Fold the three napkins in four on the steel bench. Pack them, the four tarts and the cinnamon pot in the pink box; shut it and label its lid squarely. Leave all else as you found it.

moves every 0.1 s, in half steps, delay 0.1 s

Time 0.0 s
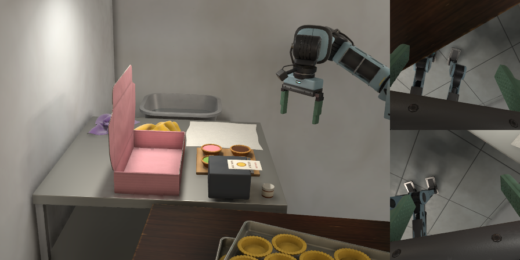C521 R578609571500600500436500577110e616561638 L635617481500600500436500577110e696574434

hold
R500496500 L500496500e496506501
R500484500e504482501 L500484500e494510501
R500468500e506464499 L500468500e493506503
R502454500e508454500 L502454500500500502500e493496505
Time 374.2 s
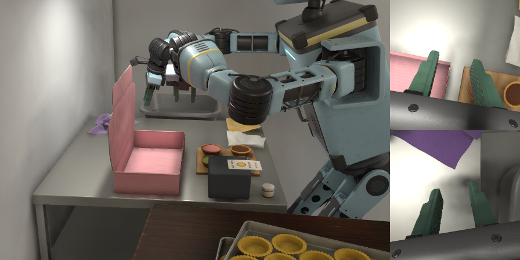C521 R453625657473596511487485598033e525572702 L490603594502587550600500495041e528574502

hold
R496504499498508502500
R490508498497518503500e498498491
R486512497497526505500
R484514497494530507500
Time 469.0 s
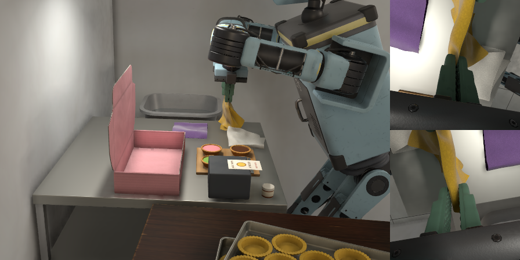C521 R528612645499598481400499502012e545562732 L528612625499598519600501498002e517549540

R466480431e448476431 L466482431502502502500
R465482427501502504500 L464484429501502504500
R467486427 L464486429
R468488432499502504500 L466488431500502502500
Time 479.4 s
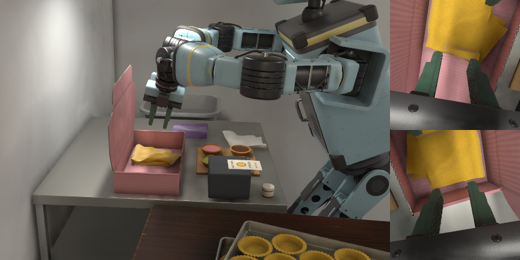C521 R470614582479597486402479505033e521561656 L469614563481596520598521495033e533558495

R512500539498500491500 L515514514489506477500
R514500546498500489500 L519518516487506475494
R517500551499500487500 L521520515486506472500
R519500555497498487503 L523522515484506472495e470498553
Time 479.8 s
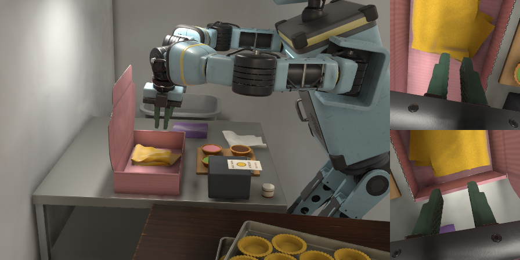C521 R473614589484597484401485505033e520561665 L473617565496599513599505491015e528558502

R518500557497498487500 L523524517485506474500
R517500561499500487500e503498560 L521524517489506477497
R518502559498500489500 L519526514492504482500
R517500555498500491500 L518526512494502489500
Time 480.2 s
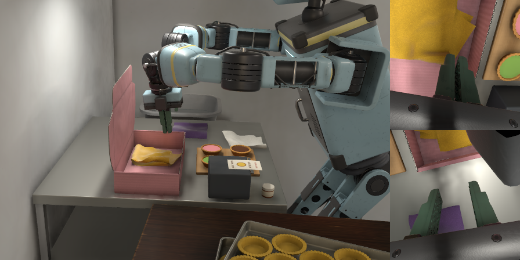C521 R478614604494598482400495505036e520562681 L478623569517598501598483487003e522560514

R515500552500500492500 L516530510
R512500550 L514534509498500500495
R509502545 L514538509
R507502543 L516542510
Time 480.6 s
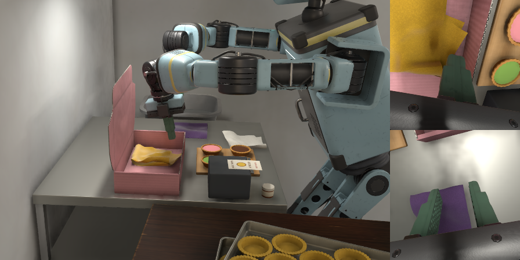C521 R481614613499598481400499505036e521563689 L481628571521598499597479487000e522562515

R507504543 L515542507e500514500
R505506542498500498503 L513540505
R505510542 L509532504
R506512540500500500500e513500536 L505526503
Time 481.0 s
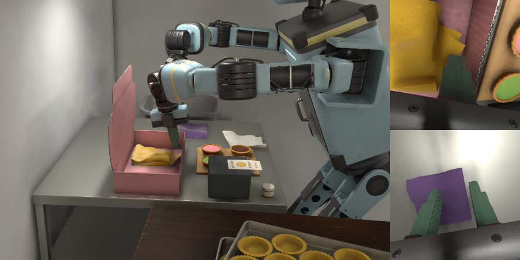C521 R482615624499598481400500505039e525565700 L485638573521598499597479486000e521567515

R506510540 L504518501
R506510538 L502516498
R504512536 L500512500
R503512531 L500510500
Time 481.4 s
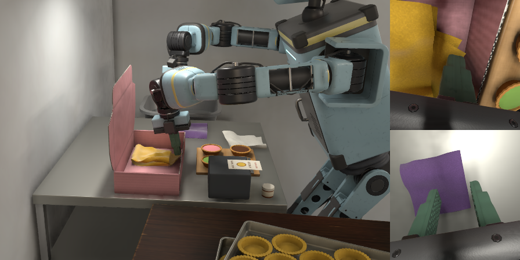C521 R484618632499598481400500505039e528565707 L485642573521598499597479486000e521569515

R504510528 L500508500
R503510523 L500508500
R502508519 L500506500
R501506513
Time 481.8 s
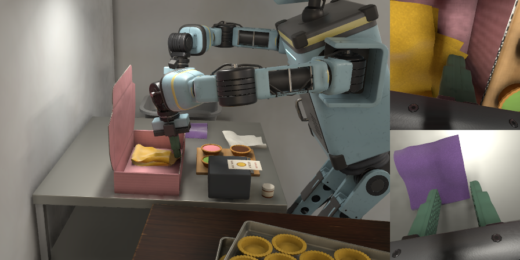C521 R484620637499598481400500505039e529566711 L485644573521598499597479486000e521569515

R501502506
hold
hold
L500502500
L500504500
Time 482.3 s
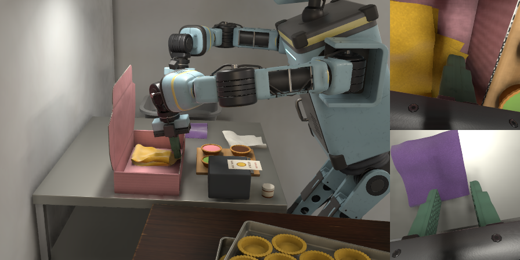C521 R485620639499598481400500505039e530567712 L485644573521598499597479486000e521570515

hold
hold
L500502502500498500500
L499502506500494500500
L498502510500492498500
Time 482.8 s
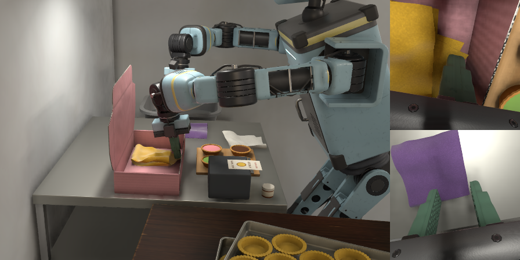C521 R485620639499598481400500505039e530567712 L485644573520598499597480487000e521570515

L497502514500492498500
L497502516500490500500
L496502518500488500500
L496502518500488500500
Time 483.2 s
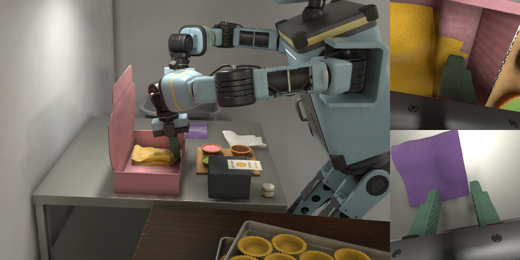C521 R485620639499598481400500505039e530567712 L485644575521598500598479494000e521570517

L496502520500488500500
L496502518502488500500
L496502518502488500500
L495502515500488500500
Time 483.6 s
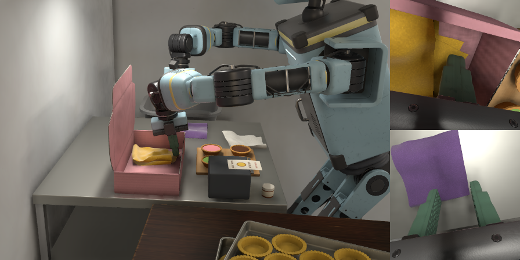C521 R485620639499598481400500505039e530567712 L484644579521598502598479502000e520571519

L497502514500490500500
L498502510500494500500
L498502508500496500500
hold
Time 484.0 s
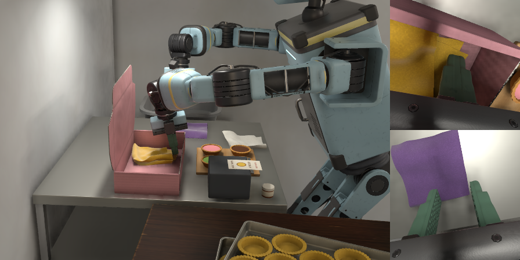C521 R485620639499598481400500505039e530567712 L483644581521598503597479509000e519571521

hold
hold
L500494502e500490498
L500486502502500500510e498486500
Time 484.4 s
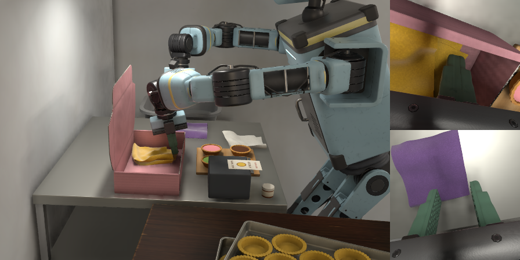C521 R485620639499598481400500505039e530567712 L483644582521598504597479511000e519571521

L498476500500500500507
L498468498
L498466498
L497464497500500500508
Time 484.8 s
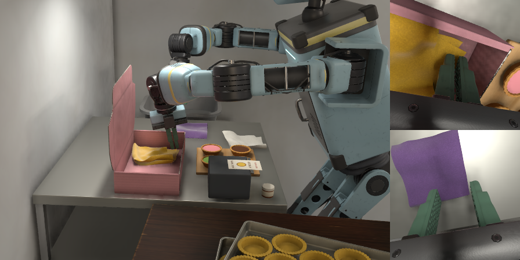C521 R485620639499598481400500505039e530567712 L483639582521598504597479511004e519568521

L492462492502502502500
L487458485503504505514
L483454476504506509500
L480452471506508511507
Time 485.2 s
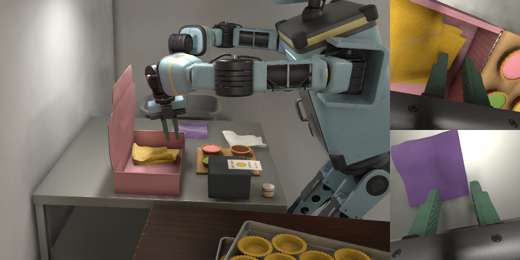C521 R485620639499598481400500505039e530567712 L480630579518598505598482508019e520564519

L475450466507510514500e516472465
L473450465509510514507e518472463
L475454466509510514500
L476458468507510514507
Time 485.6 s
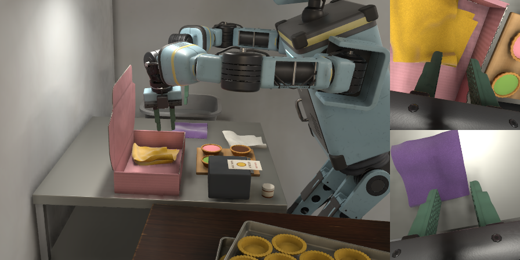C521 R485620639499598481400500505039e530567712 L475619572508599510600492500033e523559511

L479466473506508511500
L486476481504504509500
L492488490503502505500
hold
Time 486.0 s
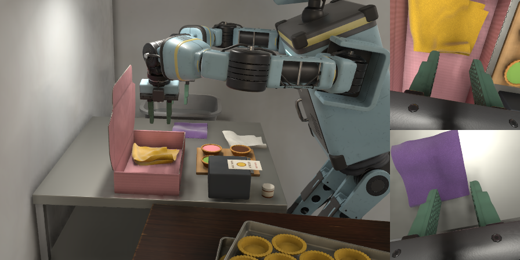C521 R485620639499598481400500505039e530567712 L471613567501599514600500495040e526557506

hold
hold
R511510494506500499508
R523522491510500500514
R530534486515500499500e491498484
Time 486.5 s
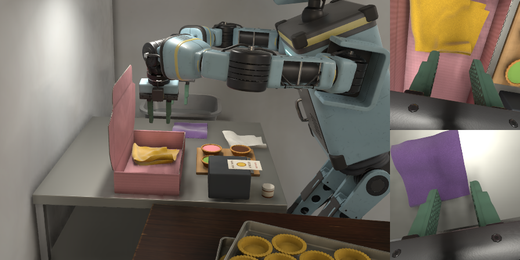C521 R485621639499598482400500505040e530567712 L471613567501599514600500495040e527557505

R534538487516500500506
R534542485516500500500
R534544485515500499506
R527542490511500498500
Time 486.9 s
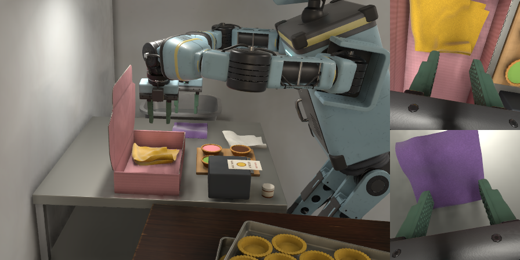C521 R492629636500600494400500505059e527568707 L471613567501599514600500495040e526557505

R518538494508500500500
R509536498
R502536498
R498534500
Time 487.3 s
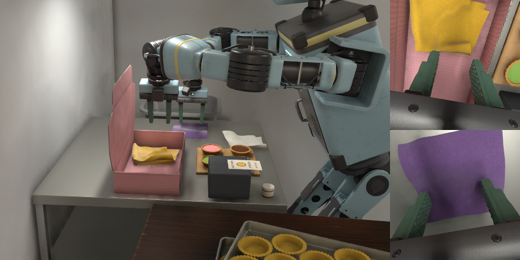C521 R497638634500600500400500505065e526571704 L471613567501599514600500495040e526557505

R500532500
R500524500
R500516500
R503508507
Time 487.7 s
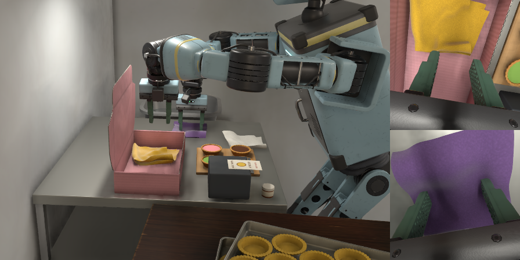C521 R497644634500600500400500505065e526575704 L471613567501599514600500495040e526557505

R505504513
R509504524e509492523
R514504532
R516504538
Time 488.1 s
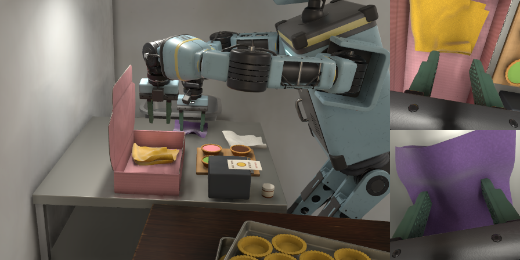C521 R498645637500600500400500505065e528574708 L471613567501599514600500495040e527557505

R520504541
R524504542
R524504538
R524504530
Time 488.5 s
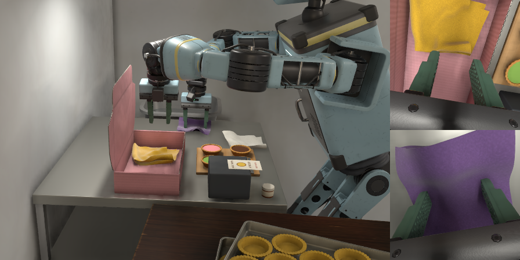C521 R502645644500600500400500505065e531574714 L471613567501599514600500495040e527557505

R526504522
R534504514
R541504509
R550504505
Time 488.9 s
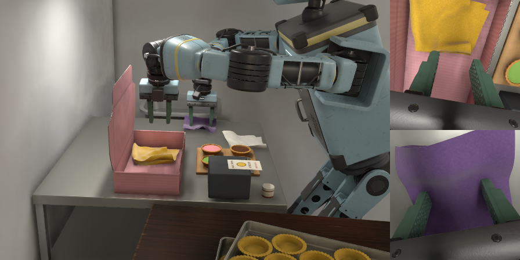C521 R507645649500600500400500505065e535574719 L471613567501599514600500495040e527557505

R557504502e511498515
R565504502e511498515
R569504501e511502515
R569504501
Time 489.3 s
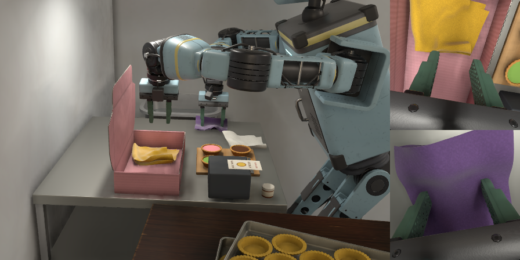C521 R521645650500600500400500505065e538574724 L471613567501599514600500495040e527557505

R566504500
R559504501
R551504501
R539504500
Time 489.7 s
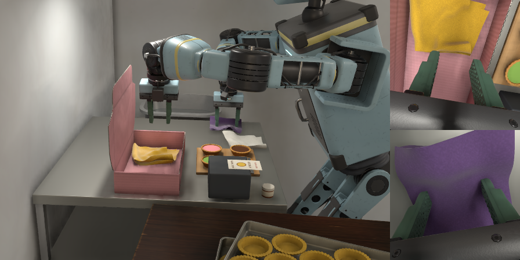C521 R533645649500600500400500505065e539575725 L471613567501599514600500495040e527557505

R527504500
R514502501
R504498501500500500497
R498484500500504500500
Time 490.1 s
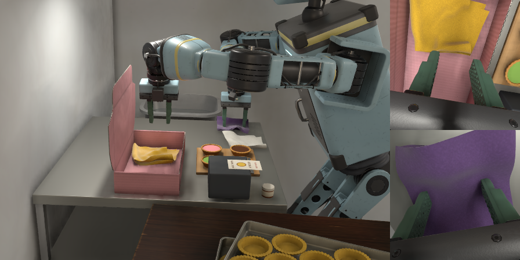C521 R539645649501600500400501505065e540576725 L471613567501599514600500495040e527557505

R492466498500508502500
R489446495500512502500
R485436493500514500500e491458494
R487440493500514500500
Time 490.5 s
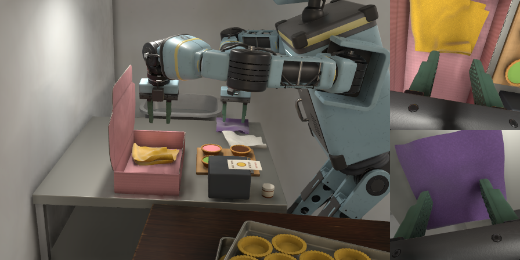C521 R537636649500600499401500512062e539570725 L471613567501599514600500495040e526557505

R489452495500512500500
R494474499
R498492500
hold
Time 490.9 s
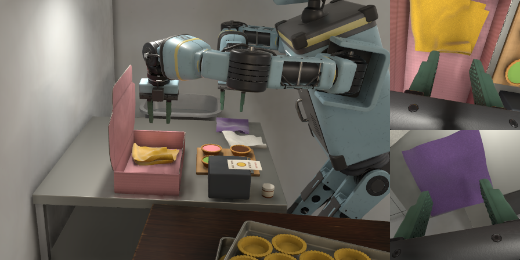C521 R535628648500600500402500518062e539566725 L471613567501599514600500495040e526557505

hold
R490494490500508500496 L502496492504500501500
R482488478500518500494 L502490482508500500500
R475480466500524500500 L500484473513500499500
